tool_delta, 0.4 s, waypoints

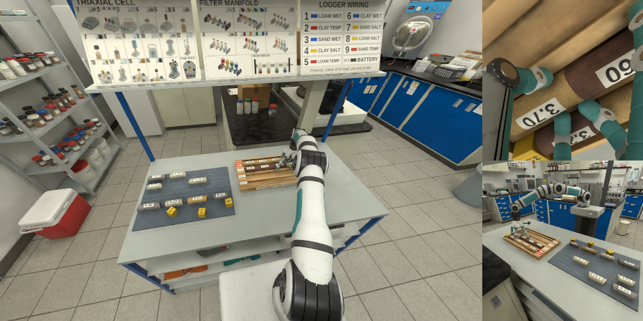R 325 765 799, -1 100 9, -17 -9 98, 37, tips 0 -29 146, 90 -30 145, 14 21 146, -15 21 146, -89 -29 145. Base. Camera 1664, 0 68 73, 100 0 0

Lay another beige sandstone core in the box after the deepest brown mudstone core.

R508501463501501503508t500498500i509497495m504504500r497504500l490497495 B500500500
